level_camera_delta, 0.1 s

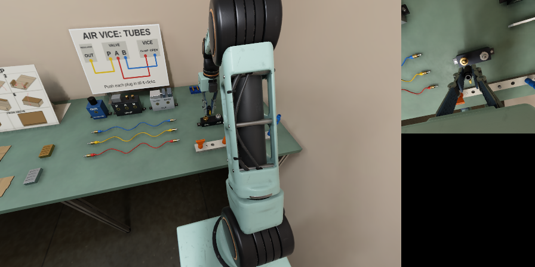R 41 487 591, 0 100 -1, 98 1 22, 22. Base. Camera 598, 0 75 66, 100 0 0

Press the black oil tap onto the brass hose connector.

R486500512501500501478 B500500500
